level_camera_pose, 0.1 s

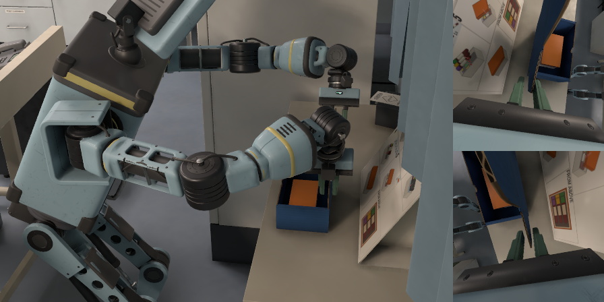R 213 922 1352, 6 97 24, 98 -2 -18, 19. L 274 926 1637, -10 85 -52, -98 1 20, 19. Base. Camera 1085, -2 51 86, 100 4 0
R553731588506597524598498482019 L569731659490585448402501520019 B500500500

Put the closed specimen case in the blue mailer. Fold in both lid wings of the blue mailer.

R553731588506597524598498482016 L569731659490585447402501520016
